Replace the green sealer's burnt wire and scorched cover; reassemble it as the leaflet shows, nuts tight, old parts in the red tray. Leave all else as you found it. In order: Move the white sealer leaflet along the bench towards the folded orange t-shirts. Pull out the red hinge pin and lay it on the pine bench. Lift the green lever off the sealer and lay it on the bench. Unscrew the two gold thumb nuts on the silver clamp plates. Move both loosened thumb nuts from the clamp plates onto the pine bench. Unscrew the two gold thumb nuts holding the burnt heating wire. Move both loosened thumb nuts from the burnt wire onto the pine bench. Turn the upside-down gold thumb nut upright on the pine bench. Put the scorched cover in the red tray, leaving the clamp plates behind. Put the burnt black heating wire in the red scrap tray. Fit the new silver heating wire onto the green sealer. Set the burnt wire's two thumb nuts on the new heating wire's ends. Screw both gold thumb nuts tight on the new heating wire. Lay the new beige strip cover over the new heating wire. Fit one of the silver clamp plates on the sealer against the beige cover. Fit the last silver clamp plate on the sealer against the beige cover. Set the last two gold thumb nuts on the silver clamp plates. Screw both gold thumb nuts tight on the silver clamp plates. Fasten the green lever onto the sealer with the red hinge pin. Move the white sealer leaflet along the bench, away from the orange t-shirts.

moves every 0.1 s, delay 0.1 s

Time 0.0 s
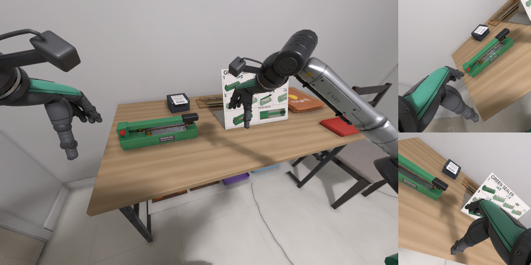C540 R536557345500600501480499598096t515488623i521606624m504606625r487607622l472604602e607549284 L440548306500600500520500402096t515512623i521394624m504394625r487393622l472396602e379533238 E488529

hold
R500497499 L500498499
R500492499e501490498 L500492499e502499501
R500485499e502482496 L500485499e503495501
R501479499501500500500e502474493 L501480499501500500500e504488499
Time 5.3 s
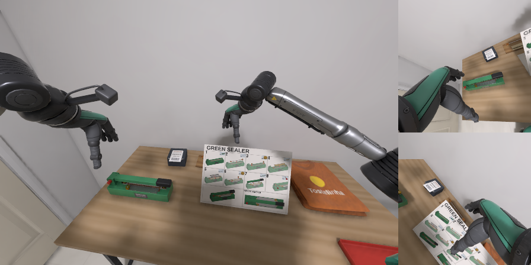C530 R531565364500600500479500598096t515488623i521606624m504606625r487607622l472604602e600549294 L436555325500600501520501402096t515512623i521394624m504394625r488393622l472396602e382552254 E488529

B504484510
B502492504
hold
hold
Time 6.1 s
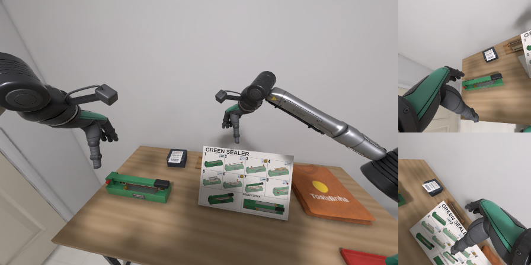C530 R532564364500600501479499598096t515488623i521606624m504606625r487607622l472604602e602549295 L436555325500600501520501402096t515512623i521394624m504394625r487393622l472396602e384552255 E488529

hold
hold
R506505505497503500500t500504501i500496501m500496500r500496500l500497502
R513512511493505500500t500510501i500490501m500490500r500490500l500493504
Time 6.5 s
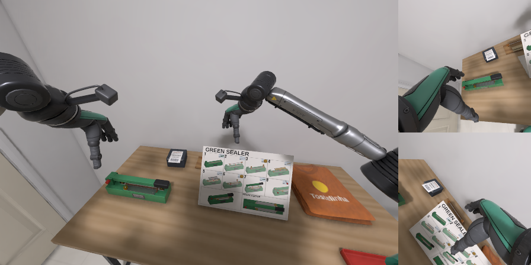C530 R532565365500600500479500598096t515488623i521606624m504606625r487607622l472604602e602549295 L436555325500600501520501402096t515512623i521394624m504394625r488393622l472396602e384552255 E488529

R518517515490507500500t500511501i500488501m500488500r500488500l500491504
R520518516489508500500t500513500i500488500m500488500r500488500l501491504
R520518516490508500500t500512500i500489500m500488500r500488500l501492503
R519518516490508500500t500512500i500489500m500488500r500488500l500491502
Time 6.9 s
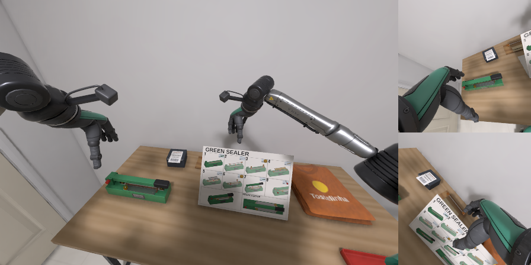C530 R539572370499599486490514598074t515502624i521591626m504592625r488592622l472594607e600549297 L436555325500600501520501402096t515512623i521394624m504394625r487393622l472396602e384552254 E488529

R520518516489509499500t500506500i500490500m500489500r500489500l500491501
R520517516489509499500t500505500i500496500m500495500r500495500l500493501
R520518516490508499500t500504500i500497500m500496500r500497500l500496500
R520519517490508500500t500506500i500497500m500499500
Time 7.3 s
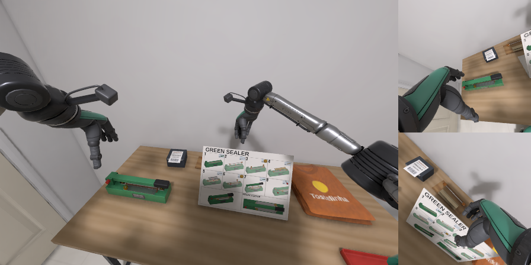C530 R547579377497595470502530595054t515511624i521581626m504581625r488581622l473584609e596550300 L436555325500600501520501402096t515512623i521394624m504394625r487393622l472396602e384552255 E488529

R520519517490508500500t501523496i500487498m500493498
R520517516490508500500t500503500i500498500m500499500
R517515513492507499500t500496500i500503500m500501500
R514512511493506499500m500503501
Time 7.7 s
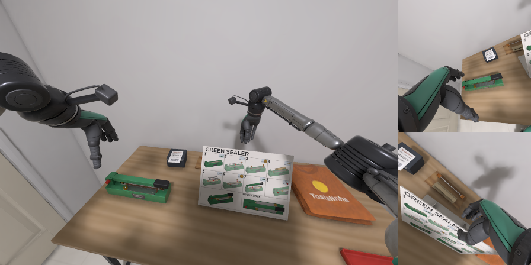C530 R555587383492590457512544589036t515524623i521574625m504577625r488580622l472582609e589550304 L436555325500600501520501402096t515512623i521394624m504394625r488393622l472396602e384552255 E488529

R509507506
R504503502
hold
R500500500500500500500
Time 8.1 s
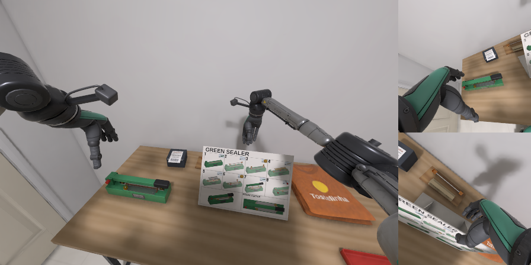C530 R559590385491588453516548586049t515515624i521579625m504579625r488580622l472582609e585549307 L436555325500600501520501402096t515512623i521394624m504394625r488393622l472396602e384552254 E488529

hold
hold
hold
hold
R499505495
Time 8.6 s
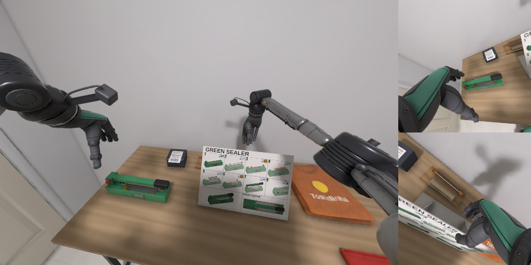C530 R558590385491588453516548586049t515515624i521579625m504579625r488580622l472582609e584549307 L436555325500600501520501402096t515512623i521394624m504394625r488393622l472396602e384552254 E488529

R498511490
R498515488
R499516488
R498517489500499500500
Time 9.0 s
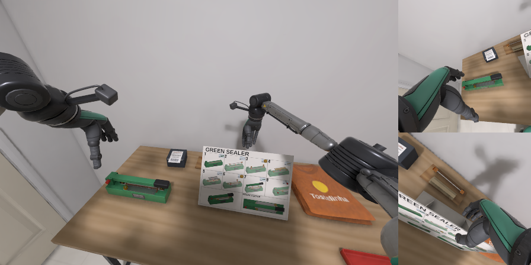C530 R558594381491588453516548586049t515515624i521579625m504579625r488580622l472582609e589552304 L436555325500600501520501402096t515512623i521394624m504394625r487393622l472396602e384552255 E488529

R498517490
R498516491
R499514492
R499508495
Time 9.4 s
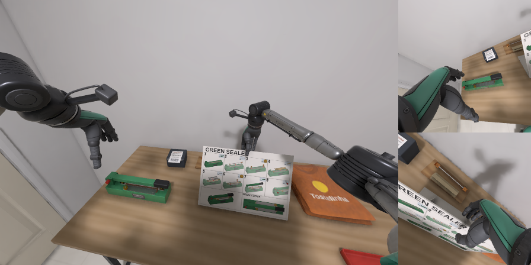C530 R557601378492588453515548586049t515515624i521579625m504579625r488580622l472582609e592555302 L436555325500600501520501402096t515512623i521394624m504394625r488393622l472396602e384552255 E488529

R500504498
hold
hold
hold
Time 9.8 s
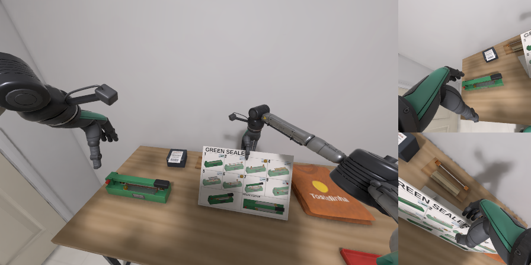C530 R557603377492588453515548586049t515515624i521579625m504579625r488580622l472582609e593556301 L436555325500600501520501402096t515512623i521394624m504394625r488393622l472396602e384552255 E488529

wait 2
Rt500505500i500495500m500495500r500495500l500494500
hold
Rt500505500i500495500m500495500r500495500l500494500
Rt500504500i500495500m500495500r500495500l500494500
Ri500495500m500495500r500495500l500494500
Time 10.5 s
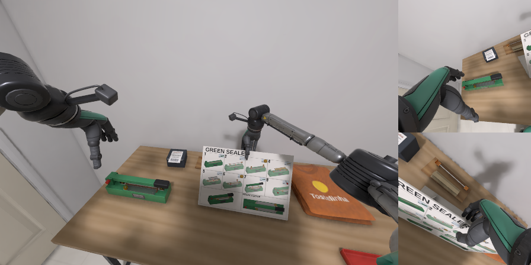C530 R557603377492588453515548586040t515519624i521574625m504575625r488575622l472576609e593556301 L436555325500600501520501402096t515512623i521394624m504394625r487393622l472396602e384552255 E488529

Rt500503500i500495500m500495500r500495500l500495500
Rt500503500i500495500m500495500r500495500l500495500
Rt500503500i500495500m500495500r500495500l500495500
Rt500504500i500495500m500495500r500495500l500495500
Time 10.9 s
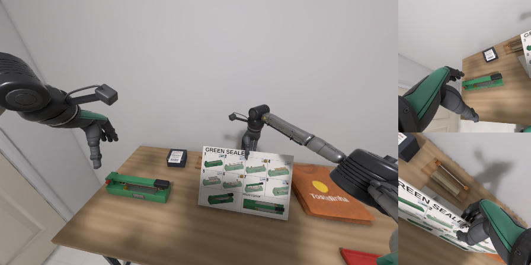C530 R557603377492588453515548586030t515523624i521568625m504569625r488569622l472570609e593556301 L436555325500600501520501402096t515512623i521394624m504394625r488393622l472396602e384552255 E488529

Rt500504500i500495500m500495500r500495500l500495500
Rt500504500i500495500m500495500r500495500l500495500
Rt500504500i500495500m500495500r500495500l500495500
Rt500504500i500495500m500495500r500495500l500495500
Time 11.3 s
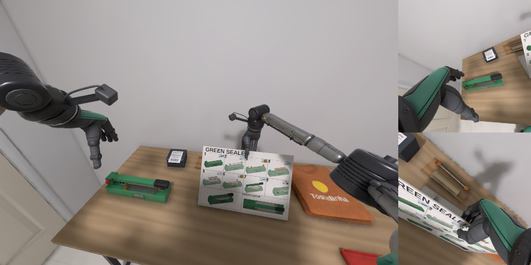C530 R557603377492588453515548586020t515527624i521562625m504562625r488563622l472563609e593556301 L436555325500600501520501402096t515512623i521394624m504394625r488393622l472396602e384552255 E488529

Rt499504500i500495500m500495500r500495500l501495500
Rt499504500i500495500m500495500r500495500l501495500
Rt500504500i500495500m500495500r500494500l500495500
Rt500505500i500494500m500495500r500494500l500496500
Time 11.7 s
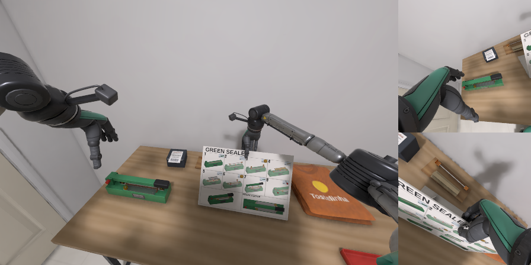C530 R557603377492588453515548586009t515531624i521556626m504556625r488557622l473557609e593556301 L436555325500600501520501402096t515512623i521394624m504394625r488393622l472396602e384552255 E488529

Rt500505500m500496500
Rt500505500
Rt500501500i500497499l500499500
Rt502515494i499490496m500495497r500497499l500496500
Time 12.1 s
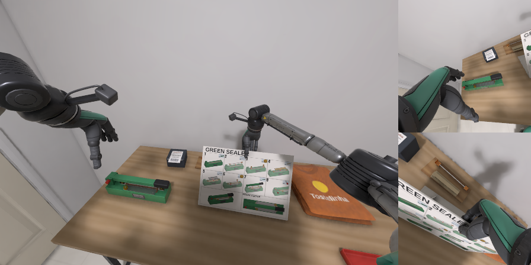C530 R557603377492588453515548586001t515536625i521552626m504552626r487552622l472553609e593556301 L436555325500600501520501402096t515512623i521394624m504394625r488393622l472396602e384552254 E488529

Rt504529486i498482492m501491495r501495498
Rt506539478i498477488m501489493r501494497
R500499499t505538479r501494497l501498499
R499497497m500489494l501497499
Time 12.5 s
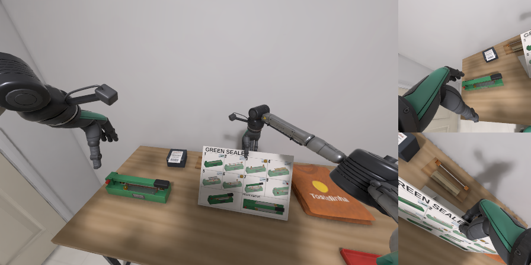C530 R557603377492588453515548586000t515538624i521550625m505550625r488550622l472550610e592556301 L436555325500600501520501402096t515512623i521394624m504394625r488393622l472396602e384552255 E488529

R499493493i498477488
R498490489
R498488487
R499486488
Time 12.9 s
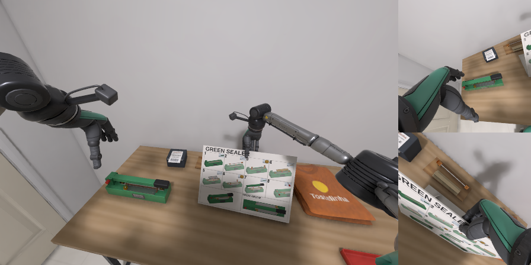C530 R556601373491588453515548586000t515538624i521550625m502550625r488549621l472548609e595556299 L436555325500600501520501402096t515512623i521394624m504394625r487393622l472396602e384552254 E488529

R501482490
R503476491
R505469492r501498499
R506468493
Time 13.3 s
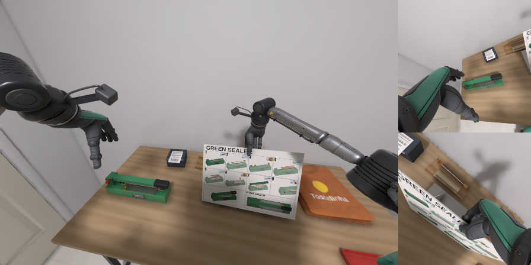C530 R557593369492588453515548587000t515538624i521550626m502549624r488548620l473548609e598554297 L436555325500600501520501402096t515512623i521394624m504394625r488393622l472396602e384552254 E488529

R505473495
R503482497
R502491498
R501496499
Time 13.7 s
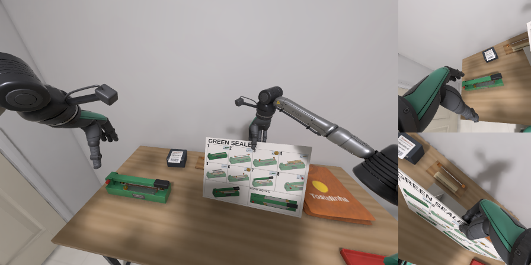C530 R559583367491588453515548587000t515538624i521550626m502549624r488548621l473548609e600550297 L436555325500600501520501402096t515512623i521394624m504394625r487393622l472396602e384552255 E488529

hold
R500498500499500500500
hold
Rt504538478i498476487r500499500
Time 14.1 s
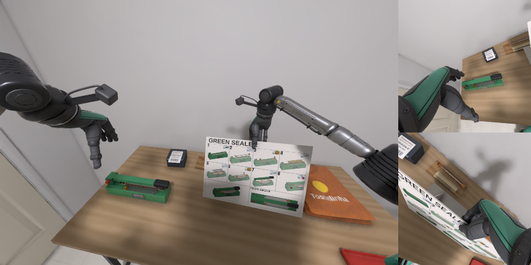C530 R559583367491588452515548586000t515538624i521550626m502549624r488548621l473548609e600550297 L436555325500600501520501402096t515512623i521394624m504394625r488393622l472396602e384552254 E488529

hold
hold
R509499499500507500500
R518499498500515500500
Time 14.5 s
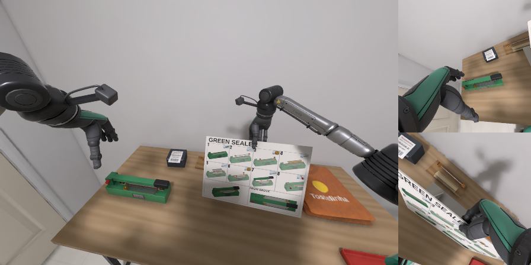C530 R559583367491588452516548586000t515538624i521550625m502549625r488549621l473548609e600550297 L436555325500600501520501402096t515512623i521394624m504394625r488393622l472396602e384552254 E488529

R524499498501519501500
R524499498501519501500
R524499498500519501500
R523499498500519501500
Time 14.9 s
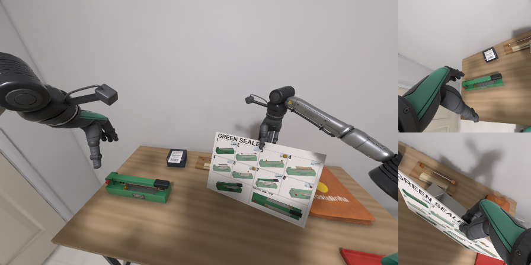C530 R568583367478588458537548580000t515538624i521550626m502549625r488549621l473548609e604549293 L436555325500600501520501402096t515512623i521394624m504394625r487393622l472396602e384552255 E488529

R523499498500519501500
R522499498500519501500
R522499499501519501500
R522499500501518500500
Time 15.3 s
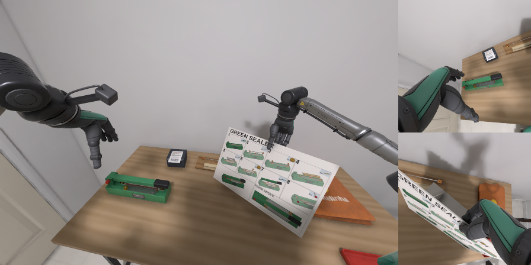C530 R577583366466588466557548567000t515538624i521550626m502549625r488549621l473548609e609549289 L436555325500600501520501402096t515512623i521394624m504394625r488393622l472396602e384552254 E488529

R521499501500518500500
R521500501500519501500
R520500502500519501500
R520500504500519500500
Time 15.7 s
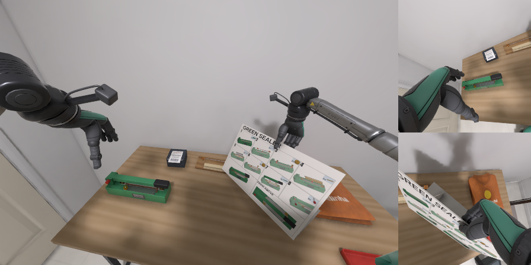C530 R586583367457588478573548549000t515538624i521550626m502549625r488549621l473548609e611548286 L436555325500600501520501402096t515512623i521394624m504394625r487393622l472396602e384552254 E488529

R520499505500519500500
R519499506500519500500
R518500507500519500500t503538479i498475487m503489494
R517500507500519500500
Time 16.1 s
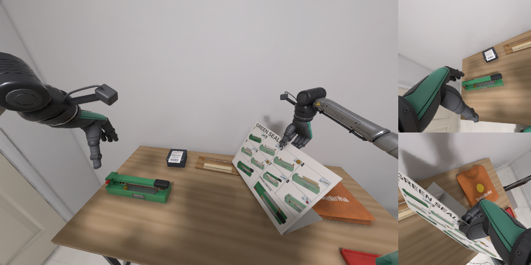C530 R594584370453587490583548528000t515538624i521550626m502549625r488549621l473548609e612548285 L436555325500600501520501402096t515512623i521394624m504394625r488393622l472396602e384552254 E488529

R517500507500519499500
R516500507500518500500
R514504507500516500500
R512508505500514500500
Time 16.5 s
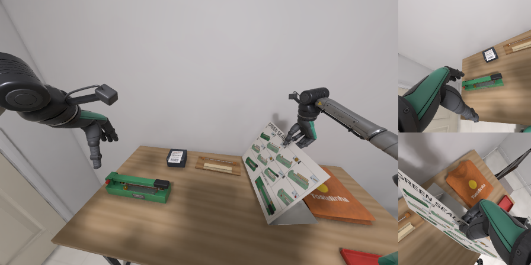C530 R601584374452588503588548505000t515538624i521550626m502549625r488549621l473548609e610548287 L436555325500600501520501402096t515512623i521394624m504394625r488393622l472396602e384552254 E488529

R507516503500508500500
R503522501500503500500
R500522500
R500518499
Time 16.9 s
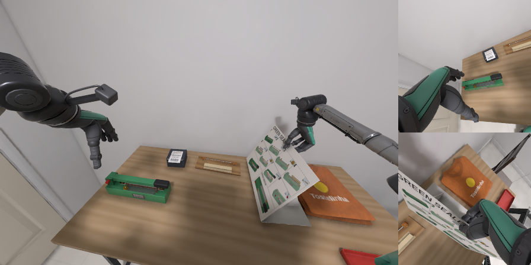C530 R603593376452588508588548495000t515538624i521550626m502549625r488549621l473548609e609550288 L436555325500600501520501402096t515512623i521394624m504394625r487393622l472396602e384552254 E488529

R500514499
R501512499
R506510498
R510508497500500502500
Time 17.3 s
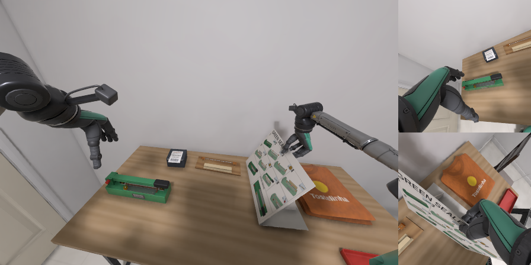C530 R604598376453588508588548496000t515538624i521550626m502549625r488549621l473548609e609551287 L436555325500600501520501402096t515512623i521394624m504394625r488393622l472396602e384552254 E488529

R513506497
R513505498501500502500
R513505498501500502500
R511505498
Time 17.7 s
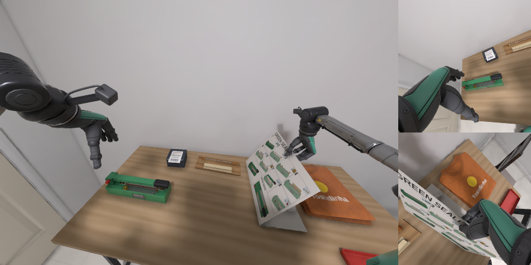C530 R609602375450586509586550496000t515538624i521550626m502549625r488549621l473548609e611552285 L436555325500600501520501402096t515512623i521394624m504394625r488393622l472396602e384552254 E488529

R506503498
R502501499m503488493r500499500
hold
hold
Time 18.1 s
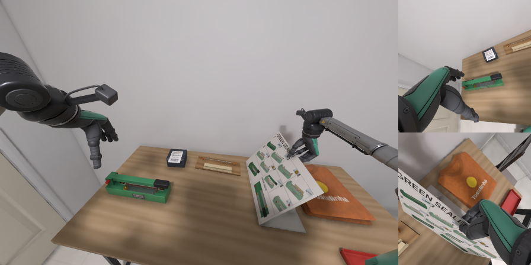C530 R611603374450586509586551496000t515538624i521550626m503549625r488549622l473548609e611552285 L436555325500600501520501402096t515512623i521394624m504394625r488393622l472396602e384552255 E488529

Rt501529486i498481491m501492496
Rt500511496i500493497m500497498r500499500
Rt500499500i500501500m499500500r500501500l500501500
Rt500499500i499501500m500501500r500502500l500502500
Rt500499500i499502500m500502500r500503500l500503500
Rt500499500i499502500m500503500r500503500l500503500
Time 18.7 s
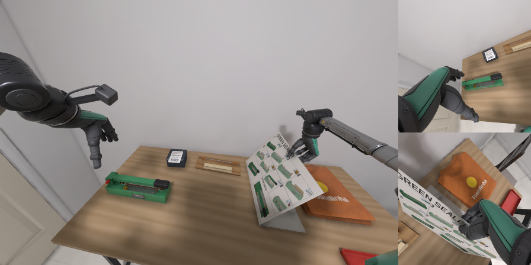C530 R611603374450586509586551496000t515536624i521552626m502551625r488550622l473548609e611552285 L436555325500600501520501402096t515512623i521394624m504394625r487393622l472396602e384552255 E488529

Rt500495499i500507499m500507499r500507500l499506500
Rt500490500i500514499m500515500r500509499l499515501
Rt500486500i500518499m501517500r500513500l499520501
Rt500483501i500518500m501518501r500515500l500520501
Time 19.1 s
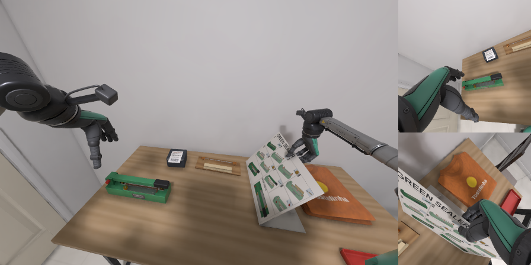C530 R611603374450586509586551496012t515532624i521559625m503558625r488557622l472556609e611552285 L436555325500600501520501402096t515512623i521394624m504394625r488393622l472396602e384552255 E488529

Rt500489500r500513500
Rt500495500r500511500l501509499
hold
hold
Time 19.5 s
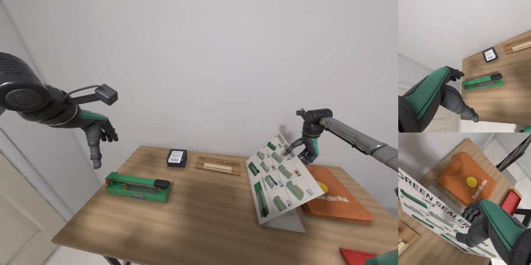C530 R611603374450586509586551496044t515517624i521576625m504576626r488573621l472576610e611552285 L436555325500600501520501402096t515512623i521394624m504394625r488393622l472396602e384552255 E488529

R500498500
R503490499
R507480498
R510472498
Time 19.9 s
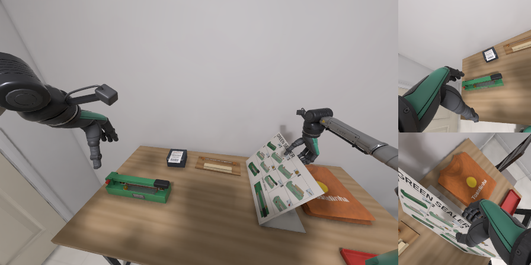C530 R612601374450586509586551496044t515517624i521577625m504576626r488576622l473579609e611552285 L436555325500600501520501402096t515512623i521394624m504394625r488393622l472396602e384552255 E488529

R509469497500499500500
R500466495501494497500
R488465493502488494500
R475467490503483491500
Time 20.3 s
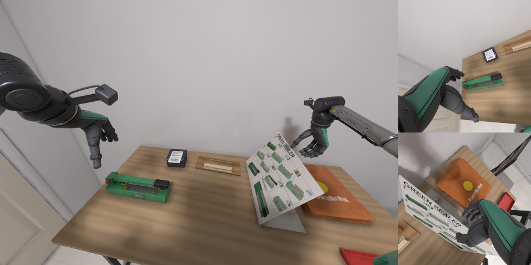C530 R614589373451587508587550499044t515517624i521577625m504576626r488576622l473579609e612548284 L436555325500600501520501402096t515512623i521394624m504394625r488393622l472396602e384552254 E488529

R466472486504480489500
R457481483504478489500
R453489481504477489500
R451494481504477489500
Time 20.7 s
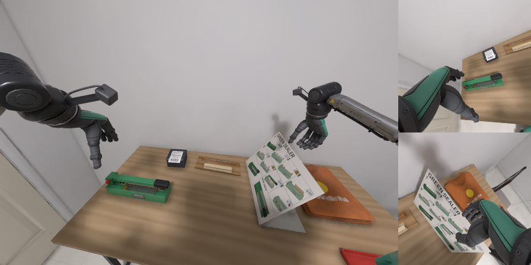C530 R602578367463593501590535526044t515517624i521577625m504576626r488576622l473579609e616545279 L436555325500600501520501402096t515512623i521394624m504394625r488393622l472396602e384552255 E488529

R450496481504477489500
R449496481503477489500
R450496480503477489500
R450496480504477489500
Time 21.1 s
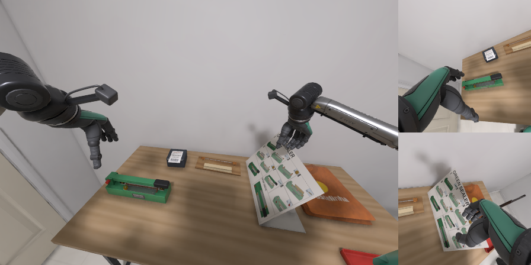C530 R582576359480598497581518556044t515517624i521577625m504576626r488576622l473579609e618545277 L436555325500600501520501402096t515512623i521394624m504394625r487393622l472396602e384552255 E488529

R452496480504478489500
R460496484503482491500
R470497488502487494500
R484499493501493497500
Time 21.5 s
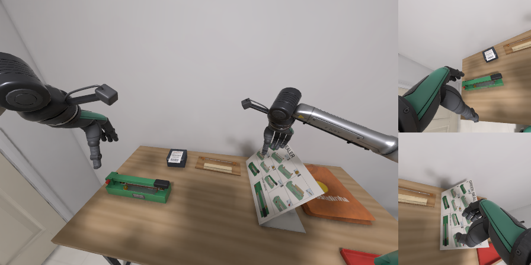C530 R563574351497600500562502578044t515517624i521577625m504576626r488576622l473579609e615546281 L436555325500600501520501402096t515512623i521394624m504394625r487393622l472396602e384552255 E488529

R494500497500497499500
R500500500
hold
hold
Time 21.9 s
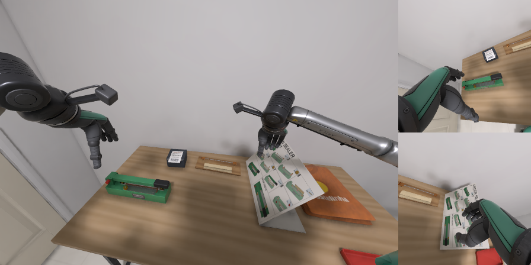C530 R559574349500600500557500582044t515517624i521577625m504576626r488576622l473579609e614547282 L436555325500600501520501402096t515512623i521394624m504394625r487393622l472396602e384552255 E488529

hold
B501503499
B503511495
B506523490
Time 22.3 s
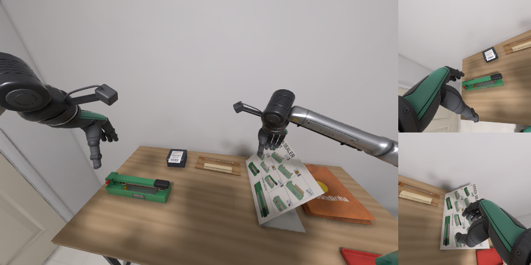C530 R559574350499600500557500582044t515517624i521577625m504576626r488576622l473579609e614547283 L436555325500600501520501402096t515512623i521394624m504394625r487393622l472396602e384552254 E488529

B510535485
B513545481
B515554477
B517560474
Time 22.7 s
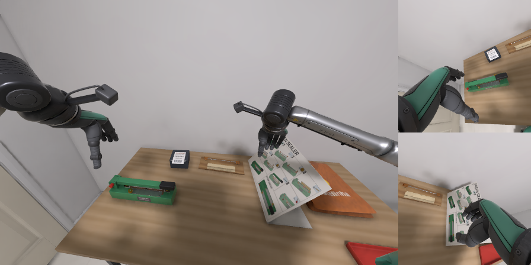C530 R559574350499600500557500582044t515517624i521577625m504576626r488576622l473579609e616547283 L436555325500600501520501402096t515512623i521394624m504394625r487393622l472396602e386552254 E488529

B519563472
B519563472
B518562473
B516557475
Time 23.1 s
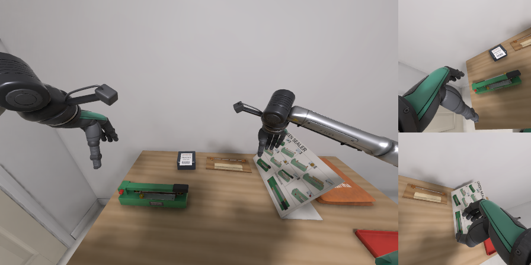C530 R559574350500600500557500582044t515517624i521577625m504576626r488576622l473579609e617547283 L436555325500600501520501402096t515512623i521394624m504394625r487393622l472396602e387552253 E488529

B514550478
B511540483
B508530487
B505517493
